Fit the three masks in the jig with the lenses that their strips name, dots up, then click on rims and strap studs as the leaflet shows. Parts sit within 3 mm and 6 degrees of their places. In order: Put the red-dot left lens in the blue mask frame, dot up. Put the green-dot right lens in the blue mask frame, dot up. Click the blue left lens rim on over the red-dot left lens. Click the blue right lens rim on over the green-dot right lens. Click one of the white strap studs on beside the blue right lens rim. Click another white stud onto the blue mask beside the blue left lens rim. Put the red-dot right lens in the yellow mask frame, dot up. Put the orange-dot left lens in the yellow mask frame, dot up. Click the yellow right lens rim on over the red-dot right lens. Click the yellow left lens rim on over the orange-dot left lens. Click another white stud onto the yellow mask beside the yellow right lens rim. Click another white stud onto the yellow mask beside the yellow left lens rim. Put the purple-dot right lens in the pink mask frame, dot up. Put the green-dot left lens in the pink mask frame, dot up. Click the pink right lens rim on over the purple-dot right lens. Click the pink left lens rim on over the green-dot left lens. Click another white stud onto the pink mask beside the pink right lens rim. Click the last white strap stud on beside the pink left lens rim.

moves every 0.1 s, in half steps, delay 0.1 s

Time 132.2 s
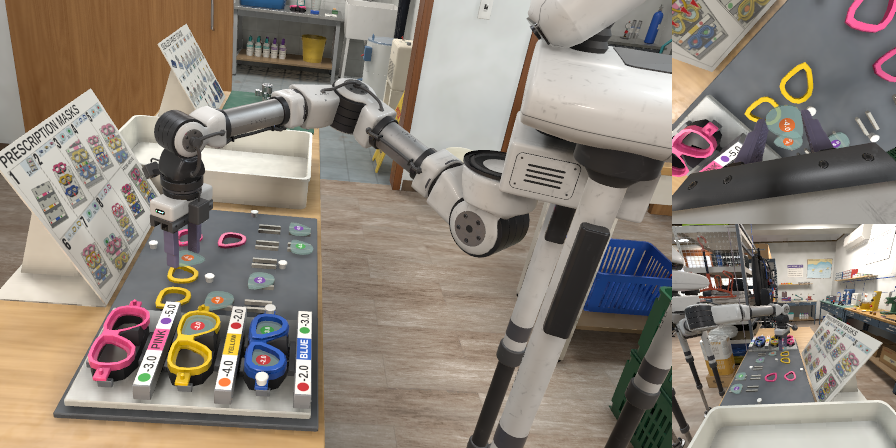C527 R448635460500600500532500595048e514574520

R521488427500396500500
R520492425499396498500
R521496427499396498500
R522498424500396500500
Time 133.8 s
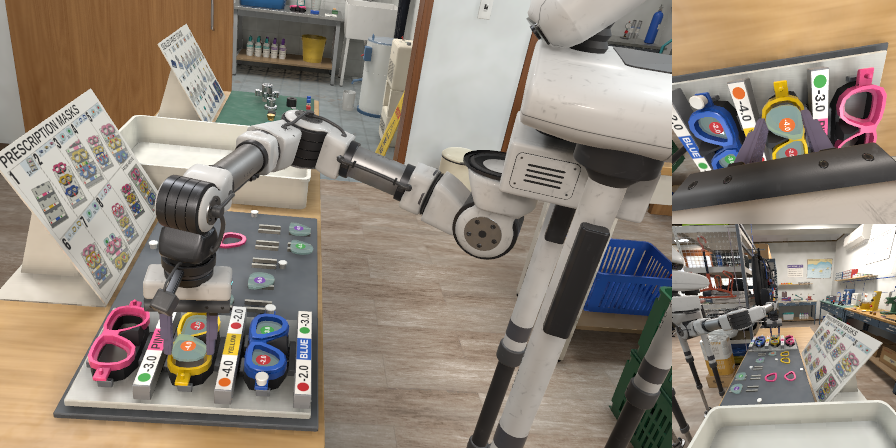C527 R464637405500600500401500487048e494583490

R500508500500498500500
R502514499
R502512499
R500506500499500498510
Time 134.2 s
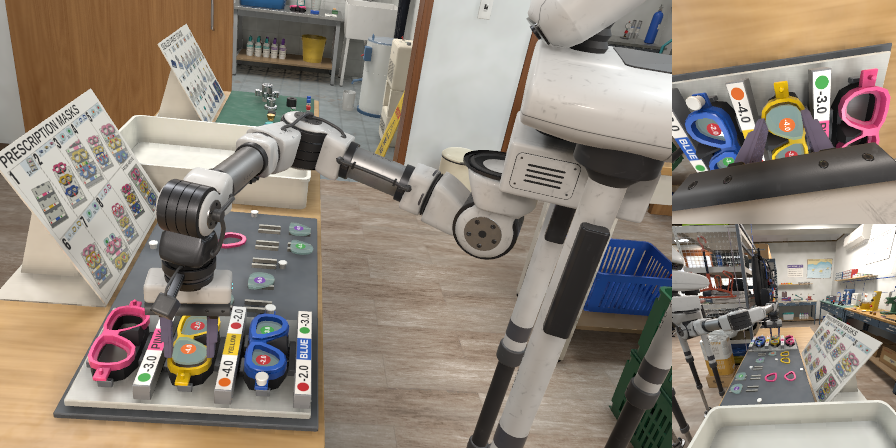C527 R464639404500600500401500486048e494584490

R500502500499500498506
R500502500
hold
R500498500
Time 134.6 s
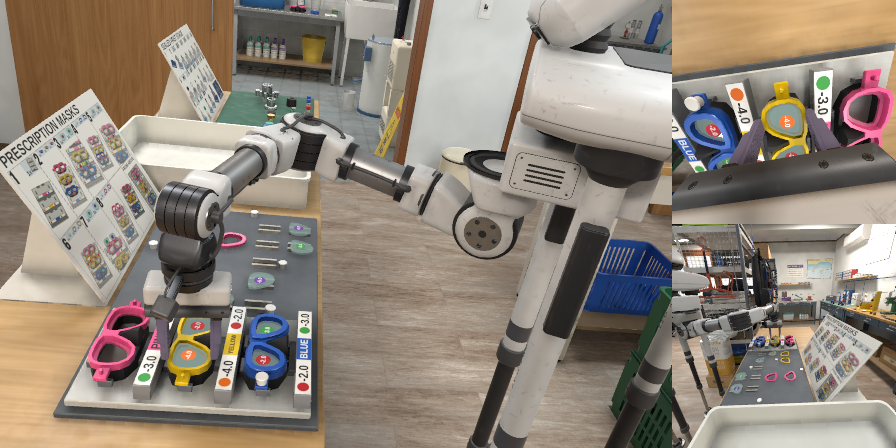C527 R464640404501600499401500486058e494584490

R499482503
R495466510
R482462545500502500500
R468470583500506500505
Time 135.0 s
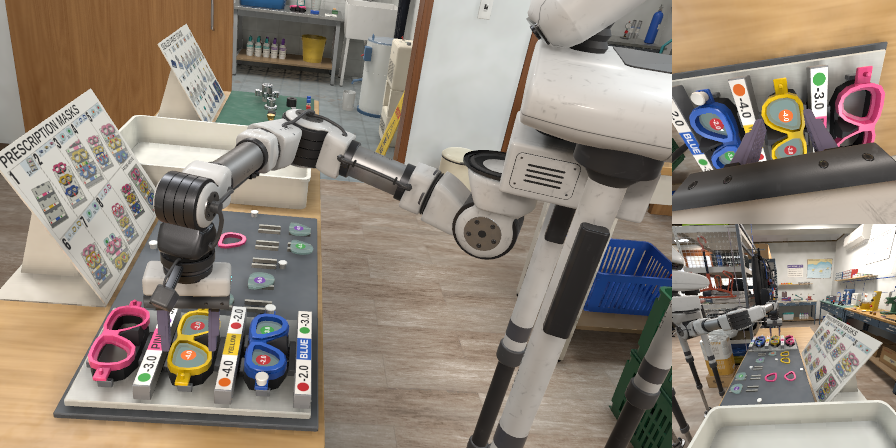C527 R464635406500600500401500486054e494583490

R457484613500512500500
R454494624500516500510e536510579
R451500627500518500500
R451504627500518500500
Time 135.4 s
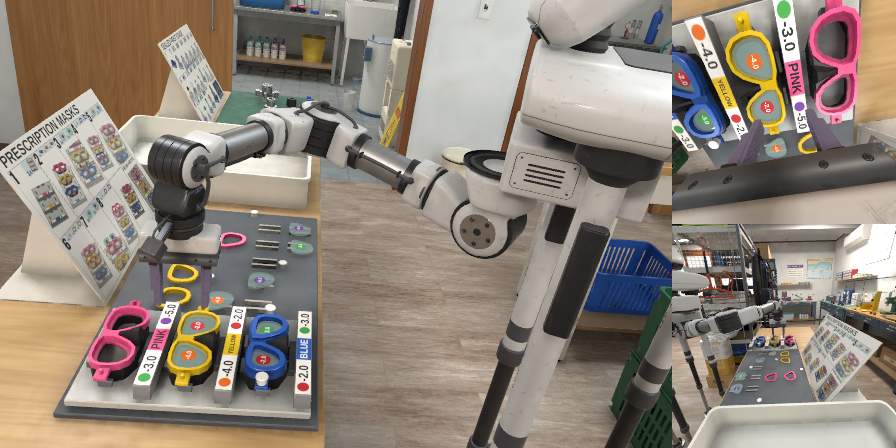C527 R455632428500600499400500495064e500582504

R455520620502516499500
R460540605502512499500
R473560569
R488568532
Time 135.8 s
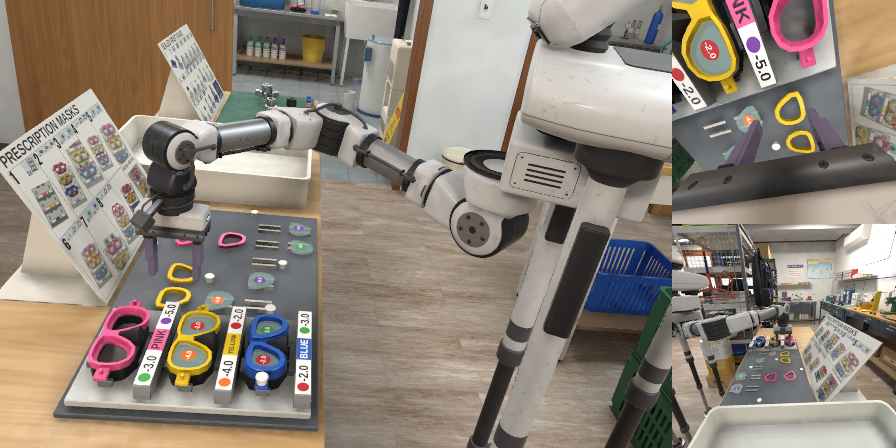C527 R446638451501600499400501505064e507585516

R498550507
R500526500
hold
R499502498500502500500
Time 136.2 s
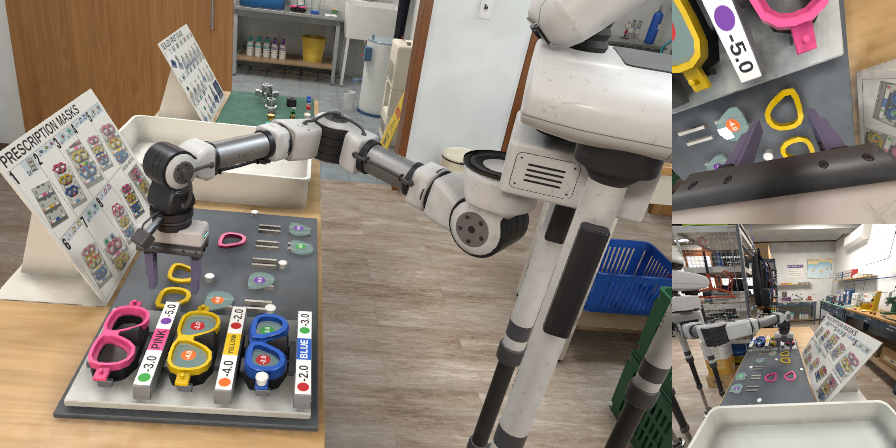C527 R445646453500600500400501505064e508590518

hold
R500500500
hold
R500506500
R500518500
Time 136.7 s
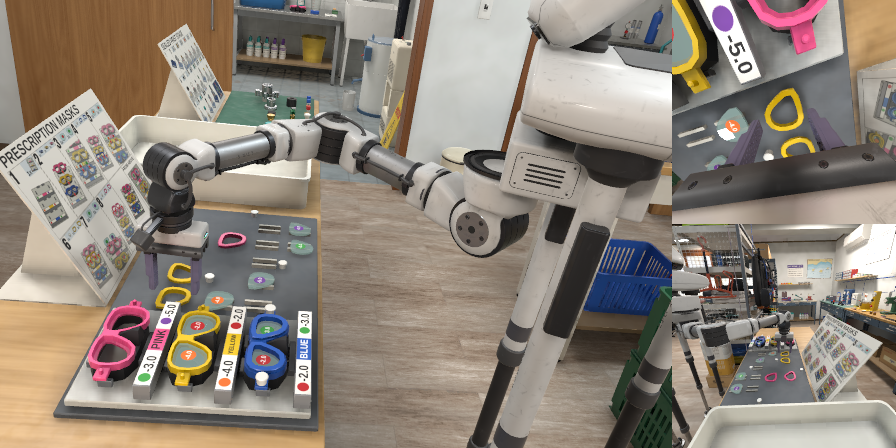C527 R445646453500600499400501505064e508590518

R500522500
R500518500
R499508498
R499504498
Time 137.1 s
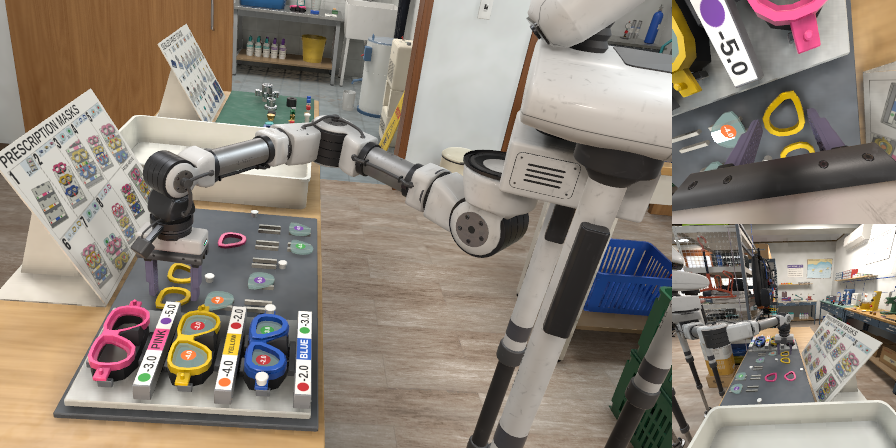C527 R445650453501600500400501505064e508592518

hold
R500500500500500500483
hold
hold
hold
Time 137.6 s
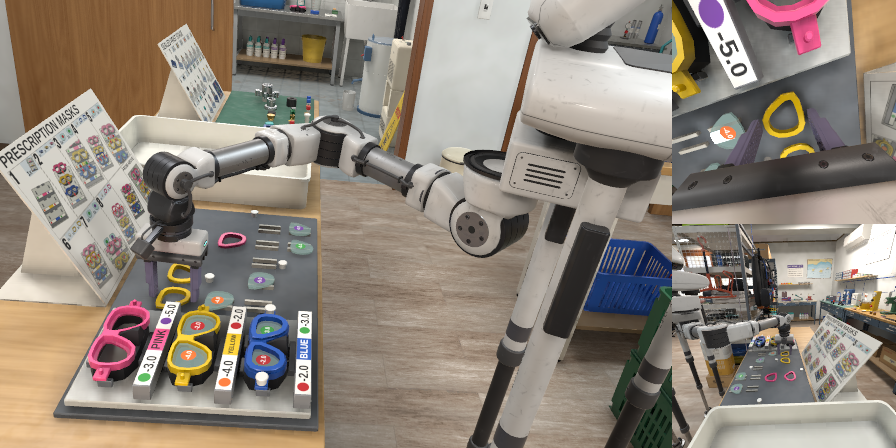C527 R445650453500600500400501505060e508592518

hold
hold
R500488500
R501466502
R504438494
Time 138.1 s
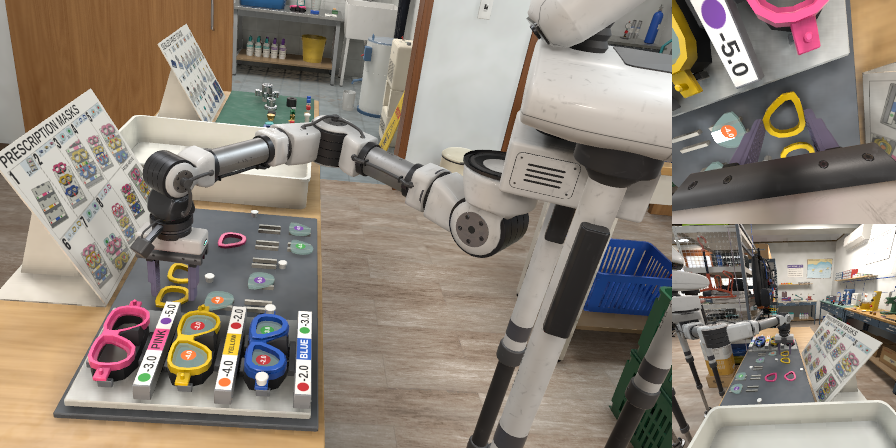C527 R445649453501600499400501505056e508592518

R511414483
R527420457
R546448427
R558480406
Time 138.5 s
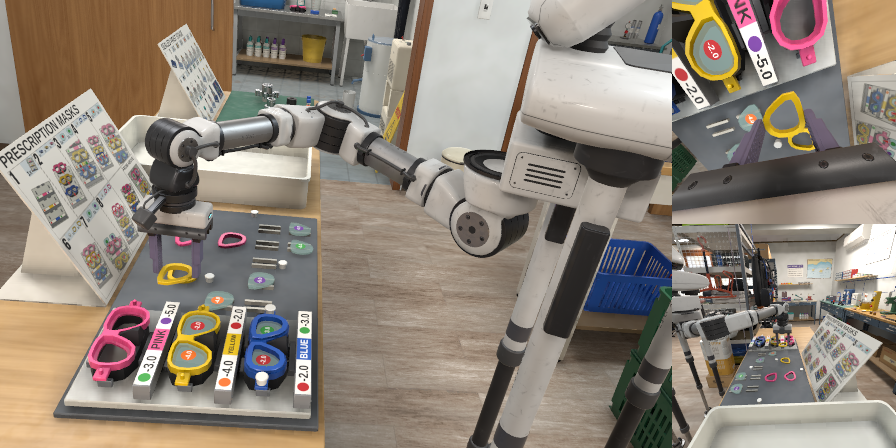C527 R449634447500600500400500505056e508584516

R562494398
R557504408
R545512427
R528518454
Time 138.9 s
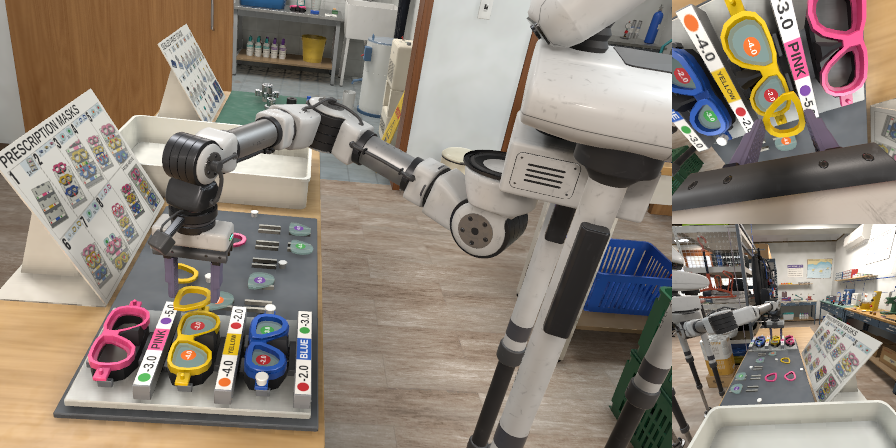C527 R461633428500600500400500505056e503581509

R512516479
R503510497
hold
hold
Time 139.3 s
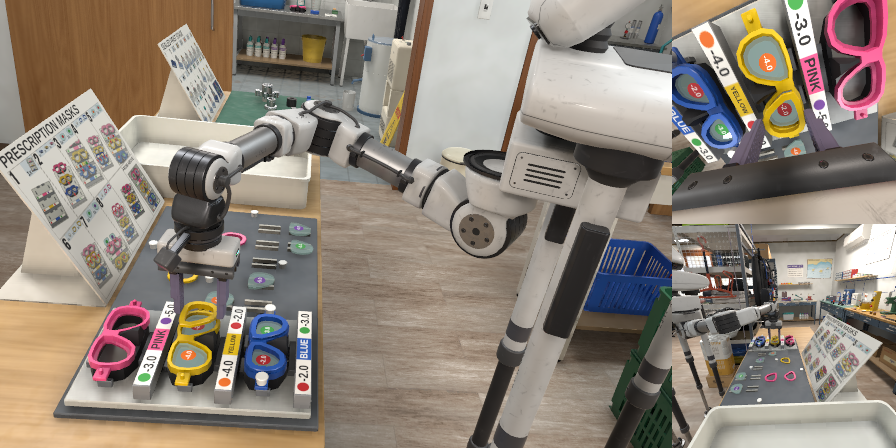C527 R463636424501600500400501506056e501582506

hold
R499510498
R499518498
R499520498
R500518500
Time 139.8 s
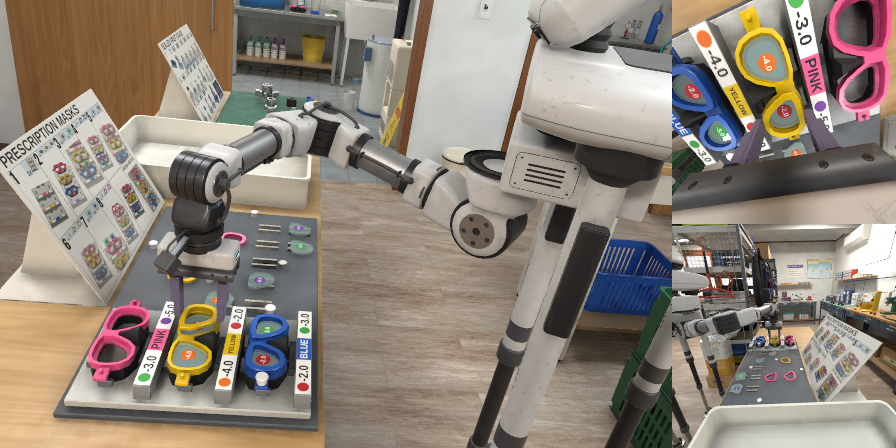C527 R463638424501600500400501505056e501583506

R500520500
R500522500
R500526500
R500524500500500500500
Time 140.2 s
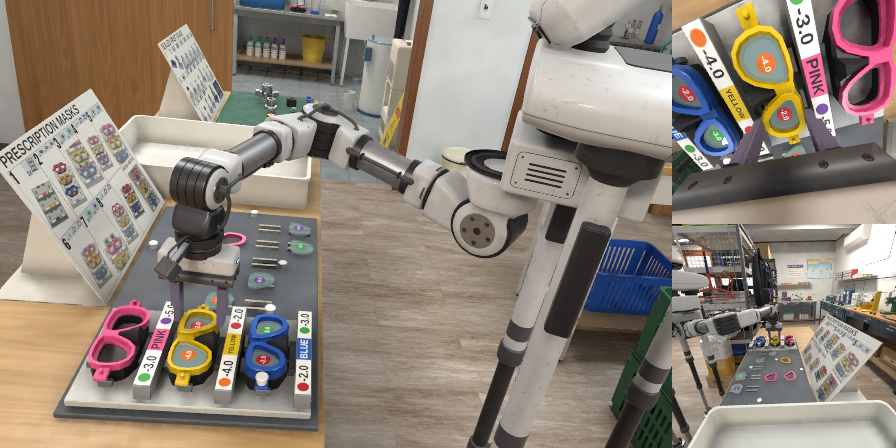C527 R463639424500600500400500506056e501584506

R500510500
R501496502
R501492502
R500490500
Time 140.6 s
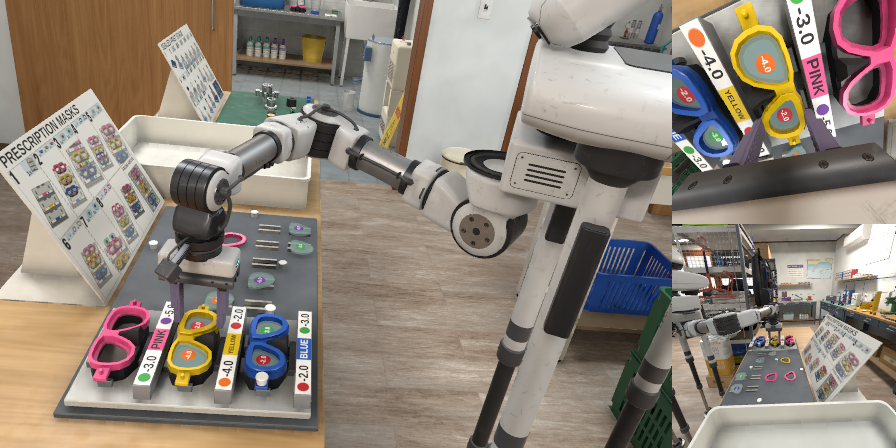C527 R463640424500600500400500506056e501584506

hold
hold
R500498500
hold
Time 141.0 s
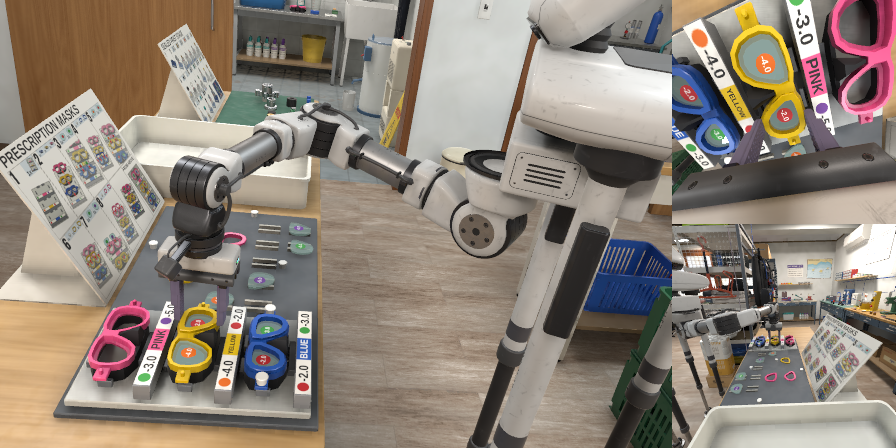C527 R463639424500600500400500506056e501583506

hold
hold
R500504500
R499510498500498500510
R499508498500498500506
